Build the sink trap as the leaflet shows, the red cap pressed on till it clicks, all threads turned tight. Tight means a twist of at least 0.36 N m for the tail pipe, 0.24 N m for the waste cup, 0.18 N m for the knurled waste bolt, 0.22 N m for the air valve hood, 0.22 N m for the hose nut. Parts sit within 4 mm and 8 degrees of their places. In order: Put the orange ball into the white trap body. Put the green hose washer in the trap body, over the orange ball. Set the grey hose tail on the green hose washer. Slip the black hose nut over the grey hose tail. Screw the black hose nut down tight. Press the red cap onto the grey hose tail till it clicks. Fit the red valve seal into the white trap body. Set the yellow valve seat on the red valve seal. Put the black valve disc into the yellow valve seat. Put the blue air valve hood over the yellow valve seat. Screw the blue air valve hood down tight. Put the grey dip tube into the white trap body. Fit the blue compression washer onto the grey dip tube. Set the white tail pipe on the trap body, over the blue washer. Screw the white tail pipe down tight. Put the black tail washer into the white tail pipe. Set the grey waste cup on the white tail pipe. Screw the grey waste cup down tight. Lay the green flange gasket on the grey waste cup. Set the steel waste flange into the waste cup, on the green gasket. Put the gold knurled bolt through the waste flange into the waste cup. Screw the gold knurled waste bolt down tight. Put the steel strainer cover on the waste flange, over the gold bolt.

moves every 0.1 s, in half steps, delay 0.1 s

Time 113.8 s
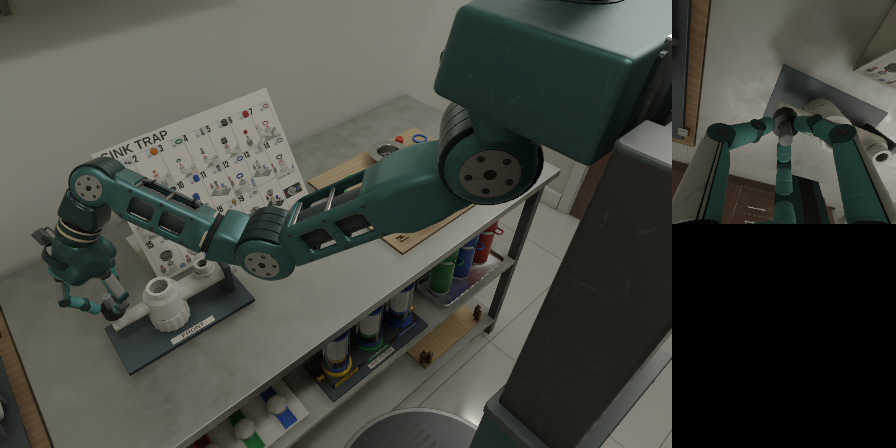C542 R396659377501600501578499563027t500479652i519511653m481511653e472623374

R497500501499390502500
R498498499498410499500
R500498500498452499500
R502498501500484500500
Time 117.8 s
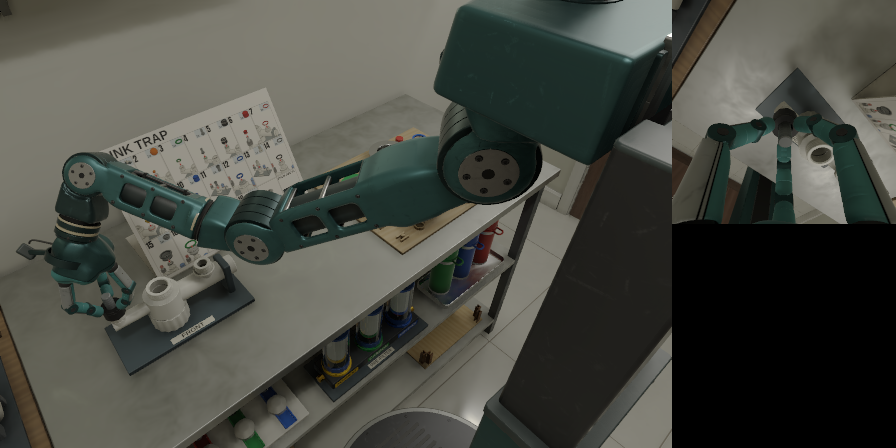C542 R396660377500600501548499588027t500479652i519511653m481511653e469617377

R500514500498448499500
R500522500500494500500
R500518500500542500500
R500518500501574498500
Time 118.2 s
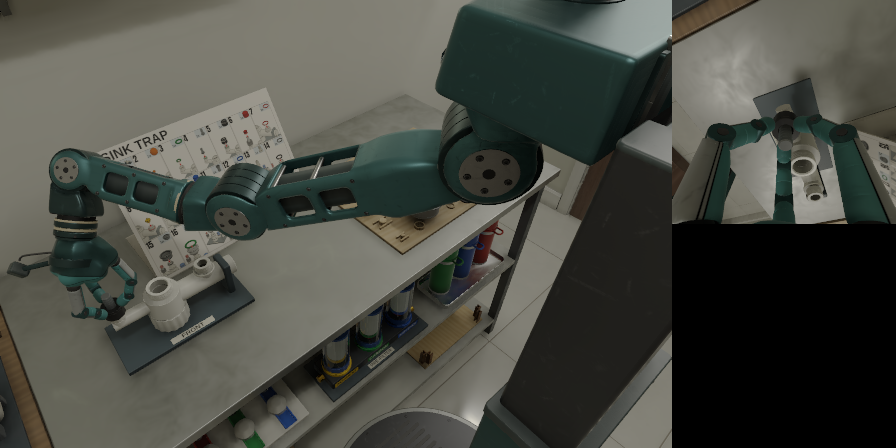C542 R396660377499600500522500598027t500479652i519511653m481511652e463606379

R500518500501596498500i500500499
R502518501500612500500
R503518499500620500500i499500500
R503518499500622500500m499501502
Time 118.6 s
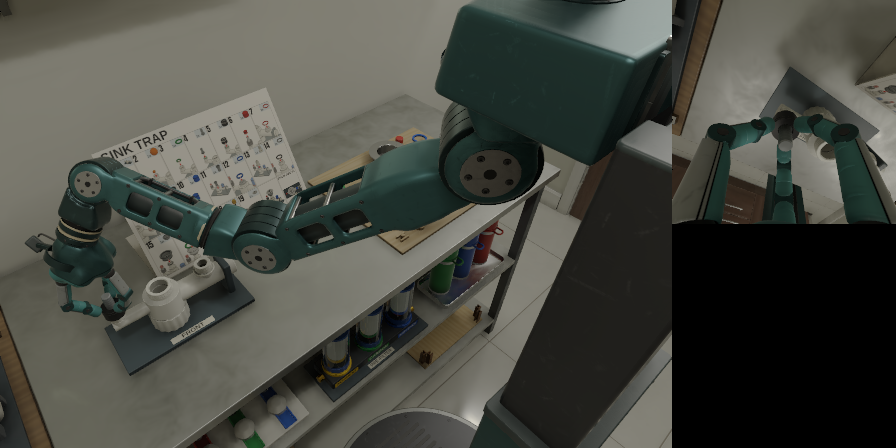C542 R396661377500600500581500559027t500479652i520511652m482510651e471621376

R503510499500596500500i499500500
R503498499499550502500t500504499i495497498m503498499
R501492498499490502500t500505498i494497497m506497497
R501492498500430500500t500505498i493496497
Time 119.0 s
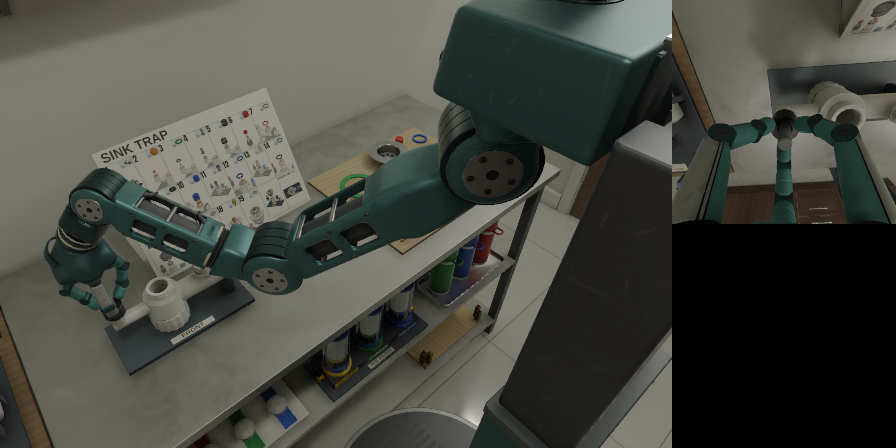C542 R396660377500600500599500511024t500480652i519511652m483510652e474627370

R501496498500394500500t500501500i496498499m501499500
R500498500499382502500t500495502i502501502m495503503
R497500501499384502500t500495502
R497500501499390502500i504502502
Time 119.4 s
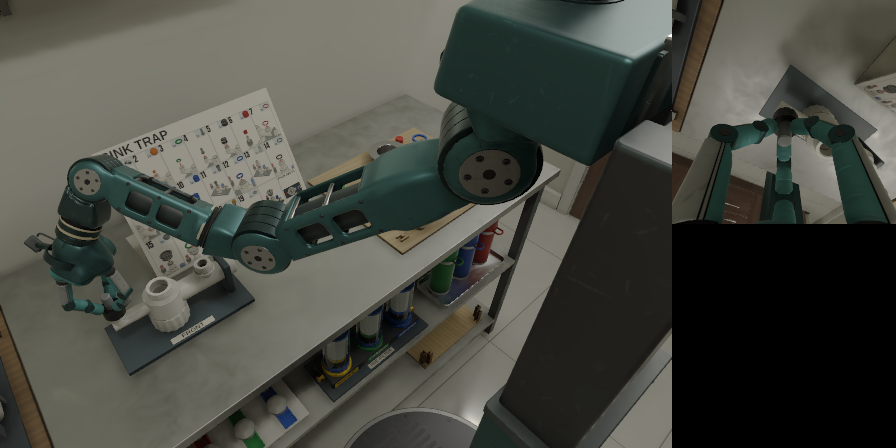C542 R396660377500600501565499576022t500480652i516509651m484509652e471621376

R498502499498406499500
R500514500498446499500
R500520500500494500500
R501520503500542500500
